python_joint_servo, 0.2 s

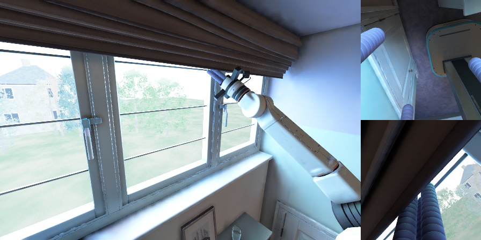R joints 153 88 68 98 84 5 16, 596 -531 1687, 80 17 58, 24 -97 -5, 7. L joints 170 4 1 144 -2 -30 17, 369 240 1037, -1 0 -100, 0 -100 0, 116. Torso joints 802. Head -34 13. Camera 133 -55 1613, 81 -55 -22, -56 -83 0
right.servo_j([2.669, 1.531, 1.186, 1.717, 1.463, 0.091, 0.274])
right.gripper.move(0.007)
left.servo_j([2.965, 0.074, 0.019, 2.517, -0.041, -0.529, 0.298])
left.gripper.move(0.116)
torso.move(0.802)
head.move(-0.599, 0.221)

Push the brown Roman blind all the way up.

right.servo_j([2.679, 1.518, 1.195, 1.698, 1.531, 0.120, 0.203])
right.gripper.move(0.000)
left.servo_j([2.965, 0.074, 0.019, 2.519, -0.041, -0.527, 0.298])
